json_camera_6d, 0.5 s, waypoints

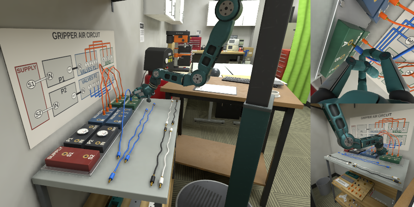R -154 -48 1232, -89 33 30, -42 -85 -31, 15, tips 0 29 104, 9 5 150, -7 4 149. Base. Camera 1350, 0 -93 -36
{"arm": {"position": [-0.154, -0.048, 1.232], "rotation": [-0.153, 0.402, -0.903, -0.420, -0.853, -0.309], "gripper": 0.015, "thumb": [0.000, 0.029, 0.104], "index": [0.009, 0.005, 0.150], "middle": [-0.007, 0.004, 0.149]}, "base": [0.000, 0.000, 0.000]}

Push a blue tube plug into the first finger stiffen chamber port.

{"arm": {"position": [-0.154, -0.029, 1.239], "rotation": [-0.157, 0.397, -0.904, -0.418, -0.856, -0.304], "gripper": 0.014, "thumb": [0.000, 0.029, 0.104], "index": [-0.003, -0.002, 0.142], "middle": [0.010, -0.006, 0.135]}, "base": [0.000, 0.000, 0.000]}
